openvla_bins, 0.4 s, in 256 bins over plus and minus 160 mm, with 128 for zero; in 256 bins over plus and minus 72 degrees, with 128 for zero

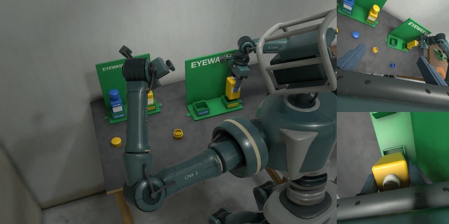R 299 -121 1425, -14 78 61, -29 -62 73, 51. L -40 -110 971, 18 -3 98, 86 -49 -17, 110. Base. Camera 997, -6 -75 -66

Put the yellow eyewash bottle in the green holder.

123 130 131 128 128 128 103 128 128 128 128 128 128 255 128 128 128
